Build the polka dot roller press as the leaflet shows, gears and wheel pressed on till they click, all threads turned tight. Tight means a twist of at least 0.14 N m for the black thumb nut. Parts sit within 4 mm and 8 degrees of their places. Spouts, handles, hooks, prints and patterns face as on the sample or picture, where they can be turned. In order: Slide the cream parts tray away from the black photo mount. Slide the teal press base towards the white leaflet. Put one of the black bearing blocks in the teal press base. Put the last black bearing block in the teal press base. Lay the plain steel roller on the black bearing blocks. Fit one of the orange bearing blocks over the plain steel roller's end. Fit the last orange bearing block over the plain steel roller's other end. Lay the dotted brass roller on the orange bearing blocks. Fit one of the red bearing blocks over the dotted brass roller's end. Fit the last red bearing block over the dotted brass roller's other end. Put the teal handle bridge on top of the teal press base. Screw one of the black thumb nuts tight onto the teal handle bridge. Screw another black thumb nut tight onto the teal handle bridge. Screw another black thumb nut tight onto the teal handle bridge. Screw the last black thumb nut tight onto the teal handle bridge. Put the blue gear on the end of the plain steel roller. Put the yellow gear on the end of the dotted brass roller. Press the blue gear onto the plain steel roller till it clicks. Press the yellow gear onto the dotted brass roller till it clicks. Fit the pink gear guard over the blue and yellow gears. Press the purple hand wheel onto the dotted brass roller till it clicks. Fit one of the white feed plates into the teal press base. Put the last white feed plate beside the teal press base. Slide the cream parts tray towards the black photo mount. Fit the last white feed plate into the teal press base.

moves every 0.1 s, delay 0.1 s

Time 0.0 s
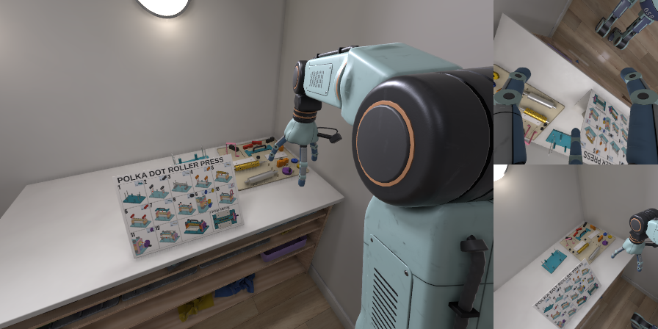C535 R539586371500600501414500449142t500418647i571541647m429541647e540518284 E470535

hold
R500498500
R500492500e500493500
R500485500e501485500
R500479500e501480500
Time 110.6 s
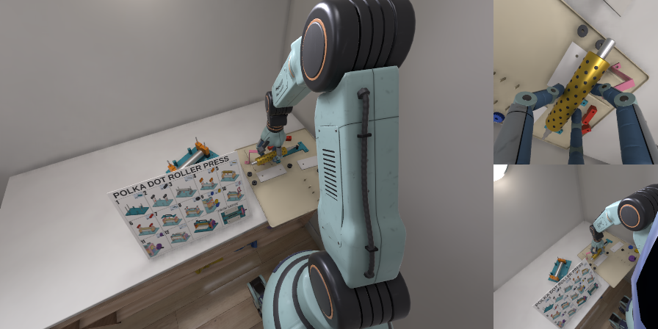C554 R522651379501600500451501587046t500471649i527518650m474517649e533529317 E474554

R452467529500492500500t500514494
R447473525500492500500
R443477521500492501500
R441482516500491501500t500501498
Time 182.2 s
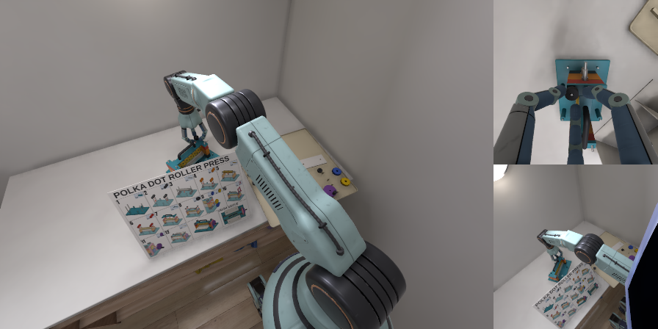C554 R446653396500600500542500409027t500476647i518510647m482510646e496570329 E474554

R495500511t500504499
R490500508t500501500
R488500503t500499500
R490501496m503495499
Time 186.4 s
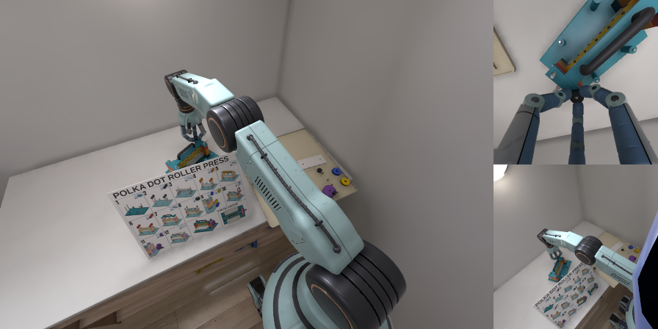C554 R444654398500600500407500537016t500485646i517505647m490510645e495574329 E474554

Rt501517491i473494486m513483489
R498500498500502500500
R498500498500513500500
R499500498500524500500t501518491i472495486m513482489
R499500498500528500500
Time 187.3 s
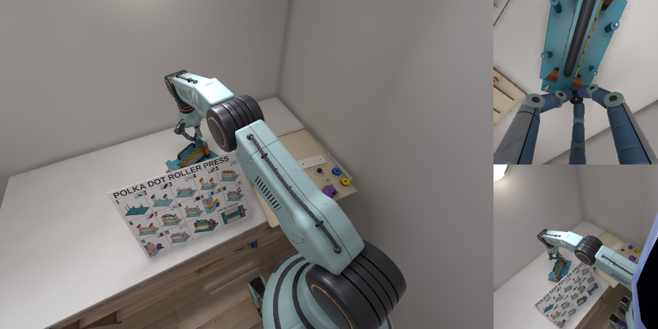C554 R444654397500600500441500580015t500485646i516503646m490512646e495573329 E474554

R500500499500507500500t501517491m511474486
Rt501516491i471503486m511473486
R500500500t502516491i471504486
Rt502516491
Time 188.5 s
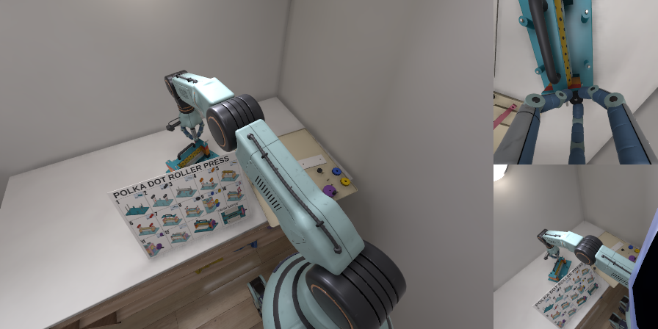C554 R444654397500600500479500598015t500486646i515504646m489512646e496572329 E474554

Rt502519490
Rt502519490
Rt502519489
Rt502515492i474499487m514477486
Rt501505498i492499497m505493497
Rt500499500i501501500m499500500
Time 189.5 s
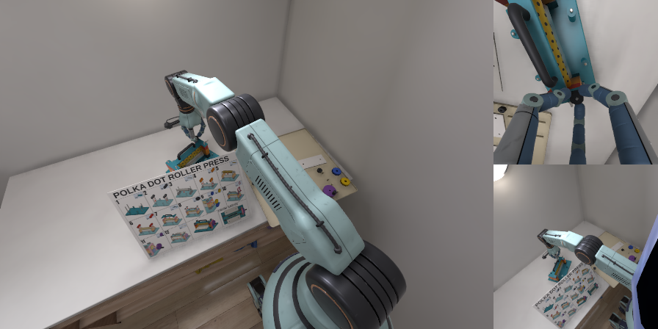C554 R444654397500600500489500599025t500480646i519506646m485514646e496572329 E474554

Ri500505500m496497500
hold
R500497500
R501493500
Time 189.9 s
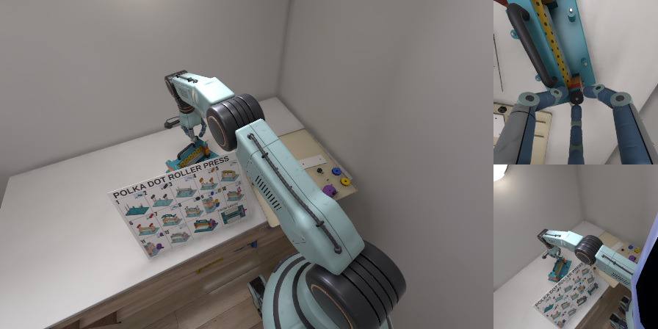C554 R444653397500600500489500599028t500478646i520511646m481512646e496572329 E474554

R507487498
R515482496500501500500
R528479495
R540481493500501500500
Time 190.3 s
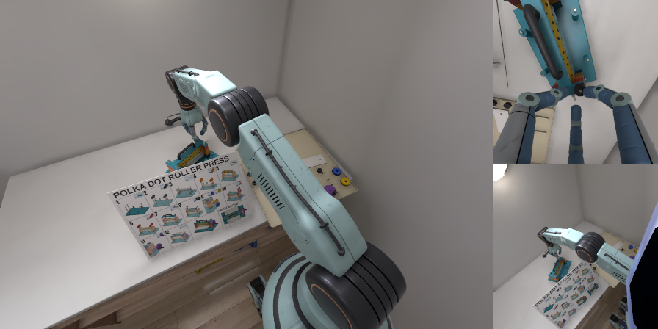C554 R451646396499600500490500599028t500478646i520511646m481511646e500560327 E474554

R550486491
R558491489500501499500
R560496488
R560500488499501499500
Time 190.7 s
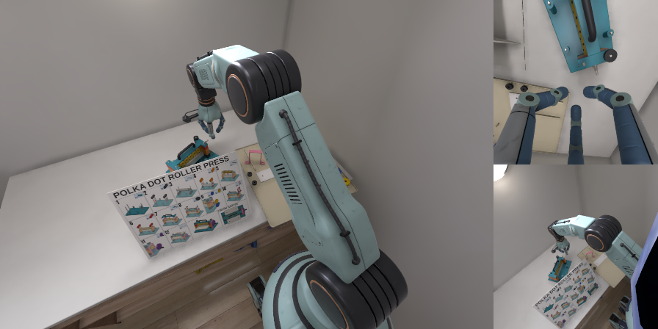C554 R472642392500600501491499600028t500478646i520511646m481511646e513542322 E474554

R561502488
R560503488499501500500
R559504488500502500500
R561505489
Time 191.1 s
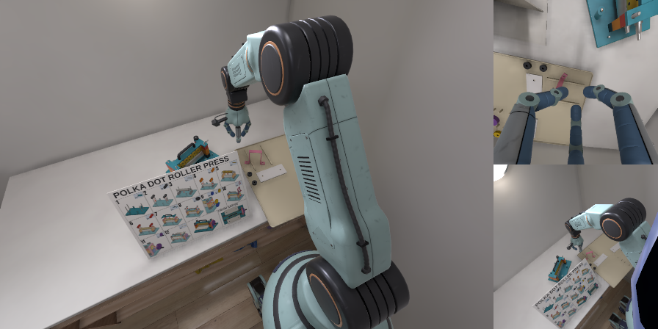C554 R499643387499600500492500600028t500478646i520511646m481511646e526532318 E474554

R560506489
R559507489499501499500
R559509488
R559509489500501499500
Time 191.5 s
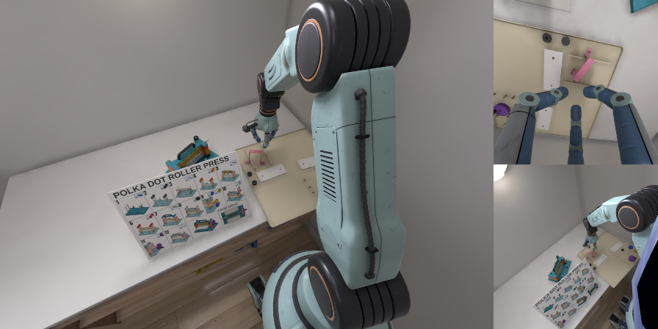C554 R529646381499600500494500600028t500478646i520511646m481511646e537527316 E474554

R559511489
R559512489500501500500
R558513489
R558515489500501499500
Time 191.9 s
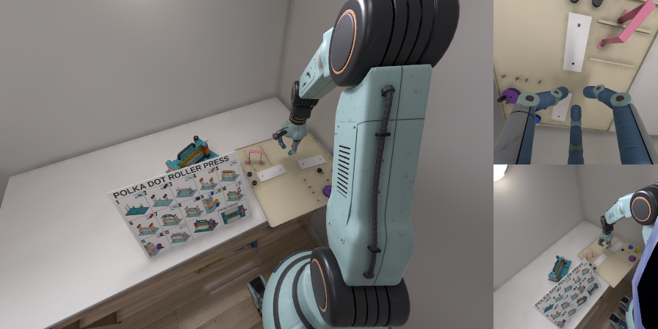C554 R552651377499600500495500600028t500478646i520511646m481511646e548527316 E474554

R556519489500501499500
R553522490500501499500
R544524492500501499500
R533523494500501499500
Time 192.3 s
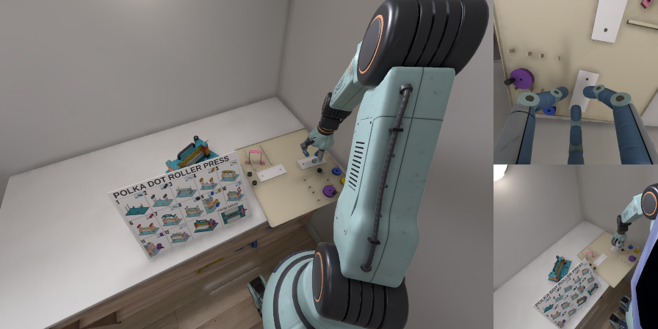C554 R576660373499600500497500600028t500478646i520511646m481511646e559531320 E474554

R521518496
R510511498
R503505499
hold
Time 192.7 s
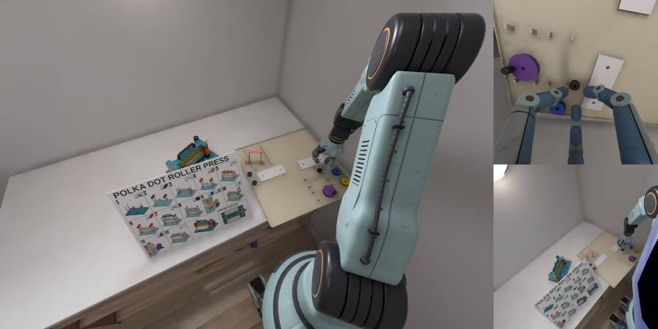C554 R584667371500600500497500600028t500478646i520511646m481511646e563534322 E474554

hold
hold
hold
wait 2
R501505500t500498500i501501500m498500500
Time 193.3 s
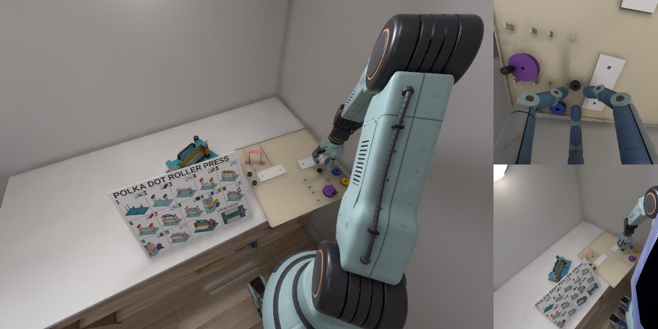C554 R584667371500600500497500600028t500478646i520511646m481511646e563534322 E474554

R502511500
R502518501499501501500
R502523500
R501520500500500500500
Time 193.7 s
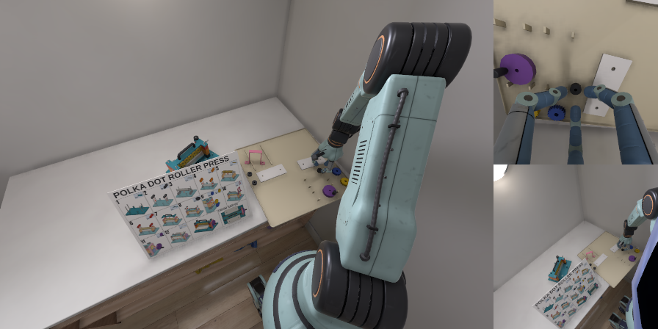C554 R585675371499600499498501600031t500476646i520512646m479511646e565539326 E474554

R500515500
R499509500
R500505500
hold
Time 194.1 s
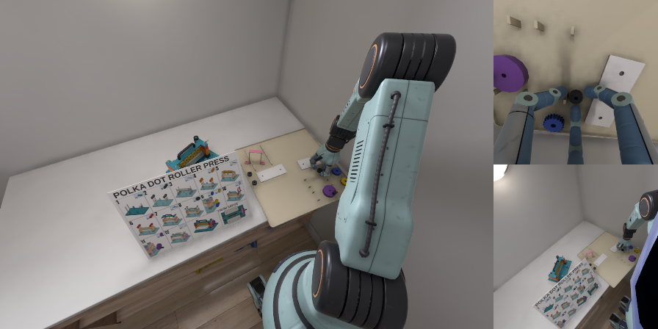C554 R585679371500600500498500600031t500476646i520512646m479511646e566542329 E474554

hold
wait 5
Rt500505501i496498501m504498501
hold
Rt500506501
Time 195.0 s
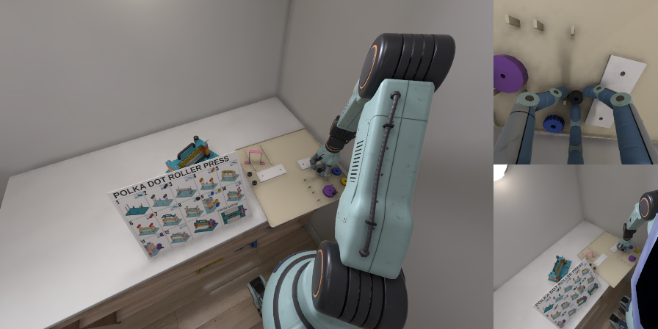C554 R585679371500600500498500600025t500480647i518510647m481510648e566542329 E474554

Rt500506499i495497499m504498500
Rt500509498m504499500
Rt500510496m505499500
Rt500511496i497498500m505498500
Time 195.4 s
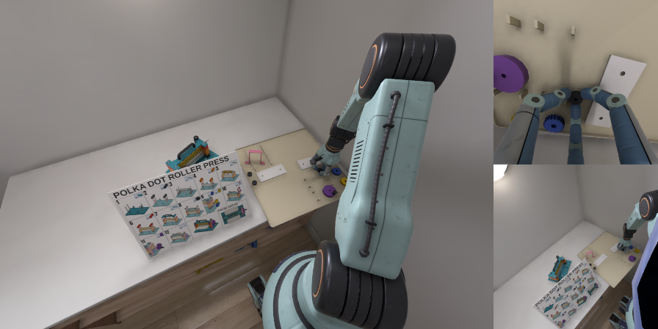C554 R585678371500600500498500600020t500484648i515509647m483510648e566542329 E474554

Rt500511494i496496499m506497498
Rt500511494m507496497
Rt500510494i494494497
hold
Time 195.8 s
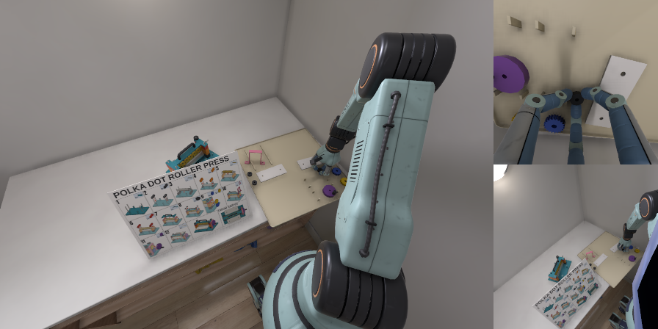C554 R584678371500600500498500600018t500485646i515509648m484510648e566542329 E474554

hold
R499498502500499500500
R497493503500496500500
R491485506501489500500t500498501i498498498
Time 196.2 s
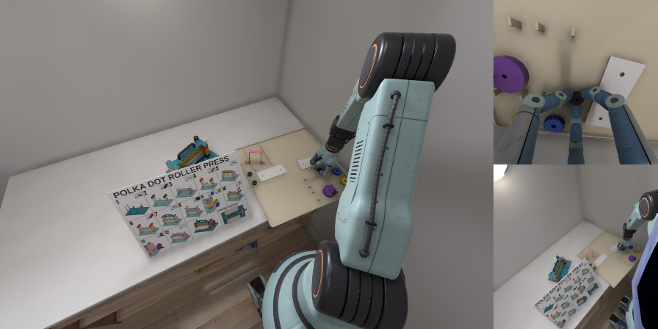C554 R584677371500600500496500600017t500487645i515509648m485510648e565541328 E474554

R482478509501481500500t500496503i496497498m506496498
R470473510500472500500i495496497
R459471511500464501500i493496497m506497498
R450473509500461501500t500503499i491497496
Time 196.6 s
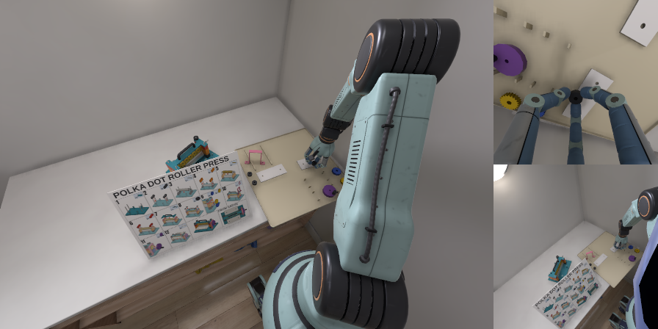C554 R568664376499600501450499586018t500481649i515507647m486508648e557535324 E474554

R445476506500460501500t500506497i491498496m506497497
R442478503499459501500
R441480501499460501500
R441482500499461501500t500503499i498500500
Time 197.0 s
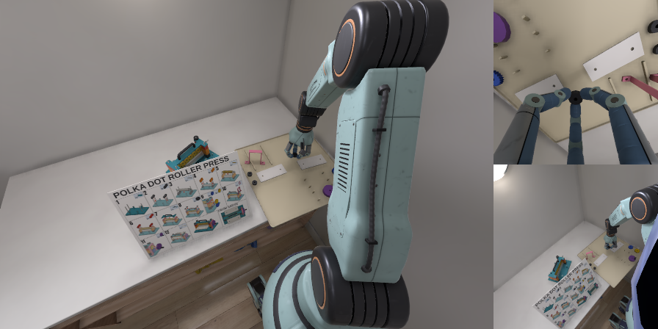C554 R546656377499600499412500547017t500483647i514508647m485508648e544529319 E474554

R442483500499462502500t500504498i497499500
R440484499500461502500t500505497i496498499
R440485497500461502500t500506496i493497497m507496497
R440486496500462502500t500506497i492496496
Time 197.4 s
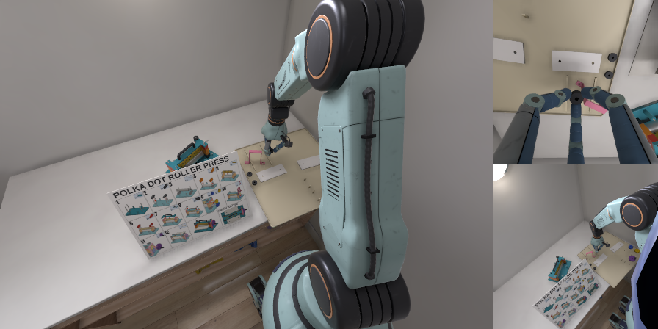C554 R520649376499600498400498490017t500484646i516509648m486509647e533527315 E474554

R439487496500462502500t500506498
R439488495501462501500
R440489494501462501500
R440490493501462502500
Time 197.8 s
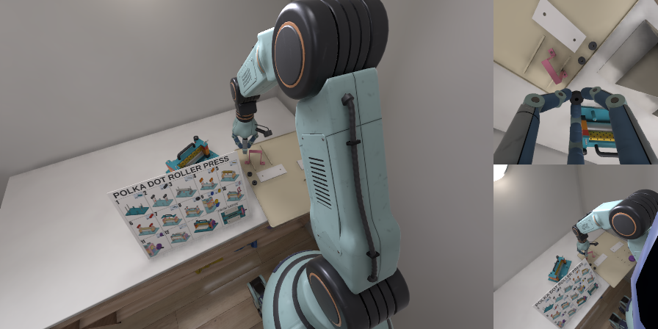C554 R493643374499600498423498437017t500485646i515509648m486509648e522528312 E474554

R439491493501462502500
R439493492501462502500
R439495491501462501500
R439497489501462501500
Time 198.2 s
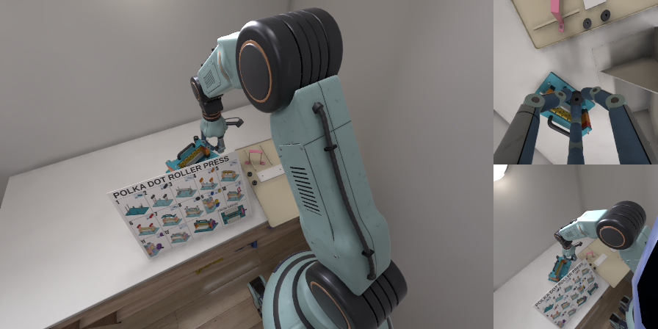C554 R465640370499600499471499404017t500485646i515509648m486509648e511532311 E474554

R440500487501461501500
R443505485501460500500
R447511483500461499500
R457516483499465499500
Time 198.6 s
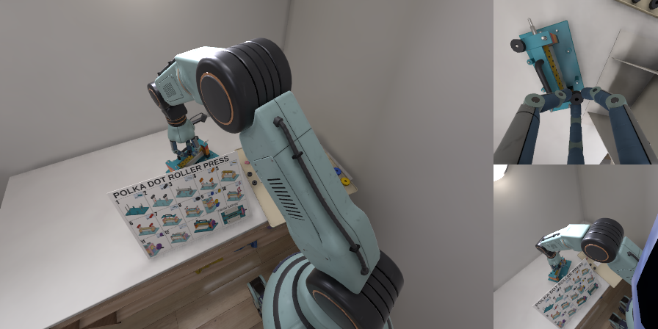C554 R440642363500600499531499405017t500485646i515509648m486509648e497542310 E474554

R468517484498471499500
R481514488498481499500
R492510493499489499500
R498506497
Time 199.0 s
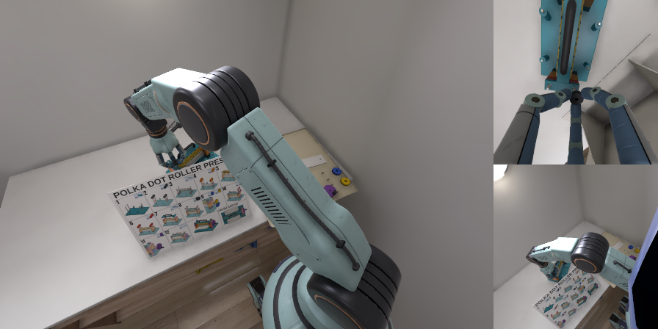C554 R431648358504600497560496420017t500485646i515509648m486509648e490549310 E474554

hold
R500500500
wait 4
R499501500
R499503500
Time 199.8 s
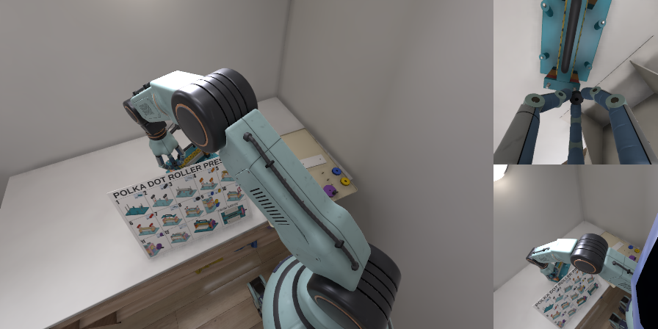C554 R430648358503600497560496420017t500485646i515509648m486509648e489549310 E474554

R499504500500499500500
R499504501
R499504500
R500505500
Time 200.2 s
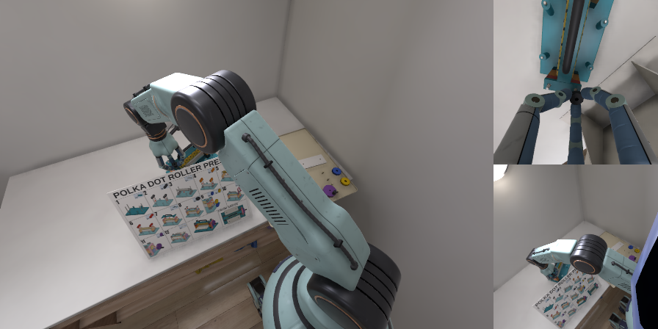C554 R430650358503600497560496420017t500485646i515509648m486509648e489550310 E474554

R500505500
R500506500
R500505500
R500504500
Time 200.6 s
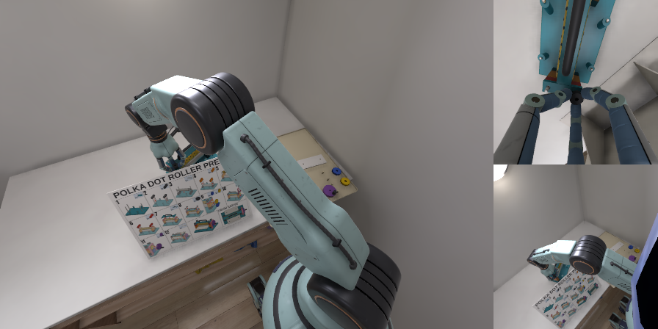C554 R430653358503600497560496420017t500485646i515509648m486509648e488551311 E474554

hold
hold
hold
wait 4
R500500499502506501500t500500501i499499499m504498498
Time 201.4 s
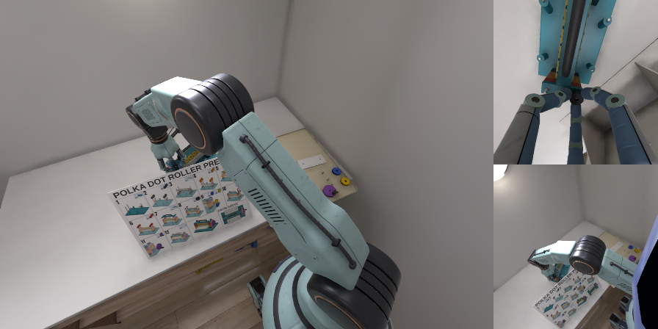C554 R430653358503600498559496419017t500485646i515509647m486509648e488551311 E474554

R500500499503510503500t500501500i499500500m501500500
R497500499502507502500t500498500i501501500m498501500
R494500498t500496499i503503500m495502500
R495501494
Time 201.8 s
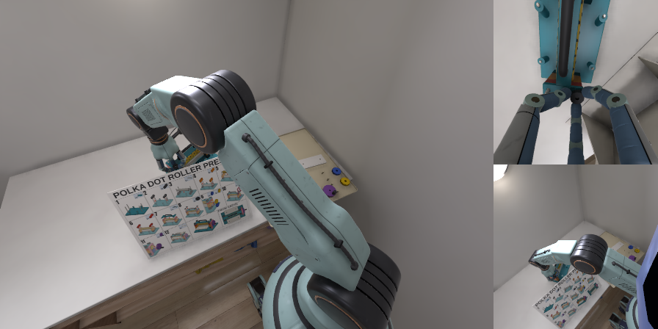C554 R429653357501600500552500415023t500482647i520510648m484510648e488550310 E474554

R500501491
R507500493i498501499
R511499499m498501500
R512500506
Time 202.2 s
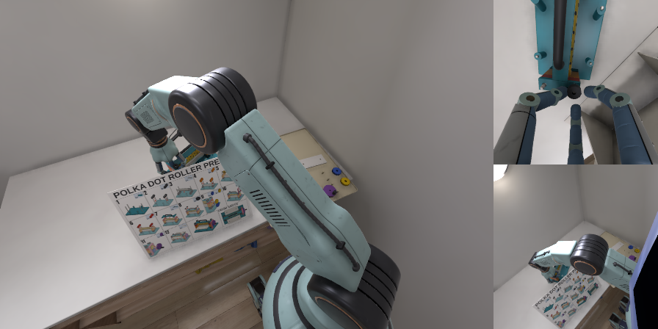C554 R431653356500600500552500415031t500475648i520512647m481511648e490547308 E474554

R509501510t500505499
R503500511t500506498
R495500510t500505498
R490500507t500501500i499499500m501499500
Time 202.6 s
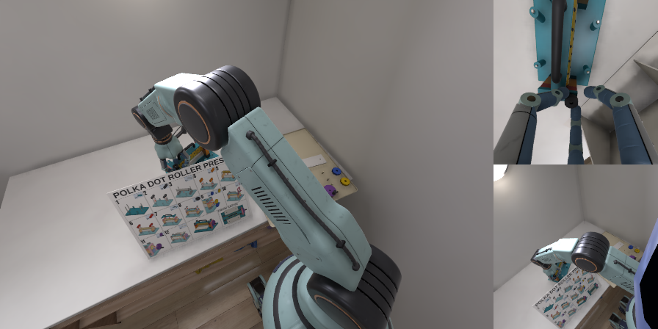C554 R431653360501600500552500415029t500481646i520512647m479514648e490549311 E474554

R488500502t500499501
R489500496m502496499
R493500490t500499500
R499500487500500501500m501500499
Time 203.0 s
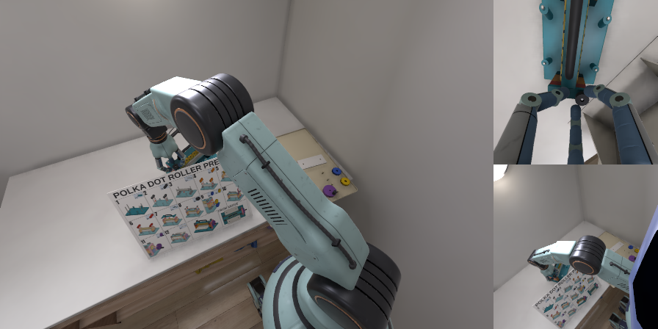C554 R428653357501600500552500415030t500480647i525510648m481511647e488551310 E474554

R504501488
R508500492i492501498
R512500498
R512500505i499500499m499500500
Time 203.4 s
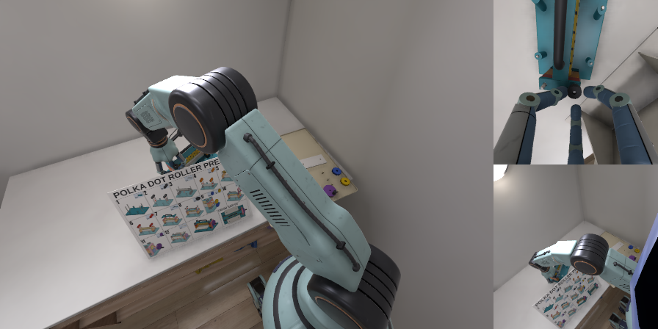C554 R431653355500600500552501415029t500474648i517512647m481511647e490547308 E474554

R510501510t500505498
R503501512t500507498
R496500511
R490500507t500501500
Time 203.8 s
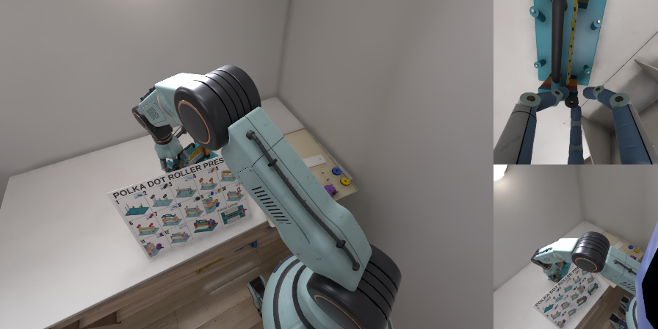C554 R432653359500600500552500415028t500481646i518511646m480515647e490549311 E474554

R488500502t500499501m502496500
R489501496t500498500
R493500490t500499500
R499500487i498499500
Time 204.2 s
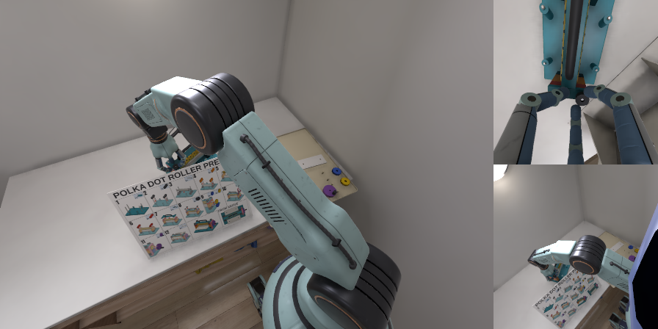C554 R428653358500600500552500415029t500480646i523511647m481511647e488551310 E474554

R504500487
R508500493i493500499
R512500499
R512500506i499500500
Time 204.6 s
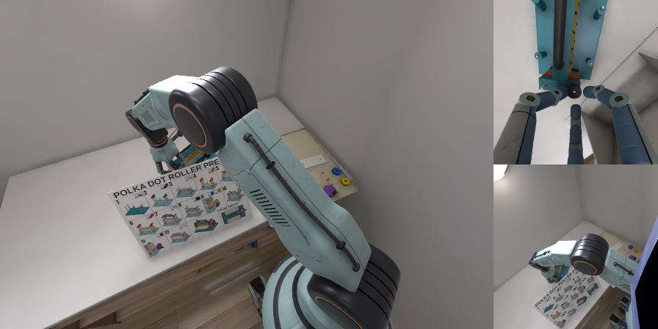C554 R431653356500600500552501415029t500475648i518511647m482511647e490547308 E474554

R510501509
R503501511t500505498i501500500
R495500510t500504499
R489500507t500501500
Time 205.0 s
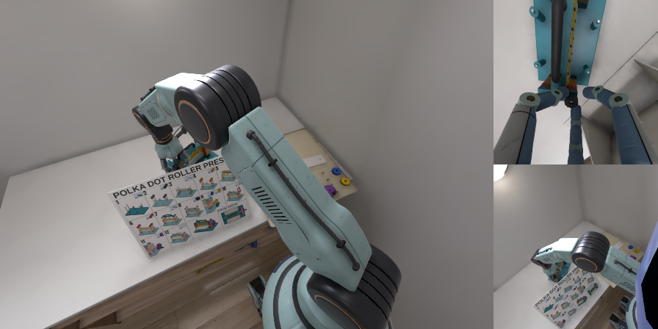C554 R432653359500600500552500415027t500480646i518511647m481514648e490549311 E474554

R488500502m501496499
R490501496t500499500m501496498
R493500490
R498500488i497500499
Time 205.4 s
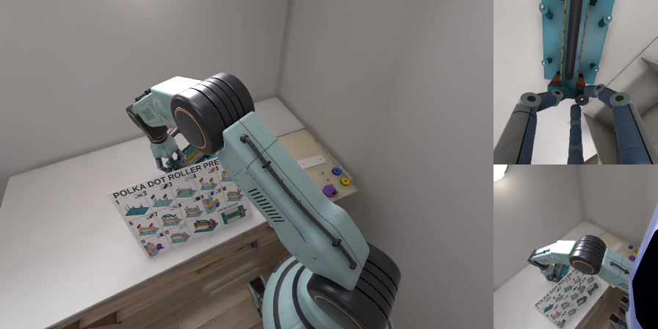C554 R428653358500600500552500415029t500480646i524510648m482510646e488551310 E474554

R504500488m500501500
R509500492i492500498
R512500498
R511500506i499500500
